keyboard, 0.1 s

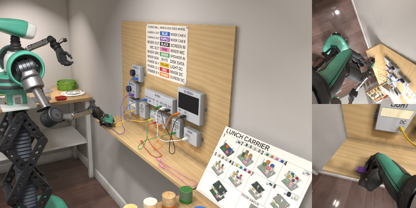R -339 740 2043, -21 85 48, 91 -2 42, 7, tips 18 31 106, 18 63 107, 7 43 73, -9 40 65, -21 39 59. L -618 329 2299, 78 21 -59, 5 -96 -27, 20, tips 15 -29 124, 21 -64 125, 4 -65 125, -12 -65 122, -28 -67 109. Base. Camera 737, 0 28 96, 100 -1 0

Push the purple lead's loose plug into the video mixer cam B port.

R> r9 x7 thumb 1 3 -3 index 1 -3 -3
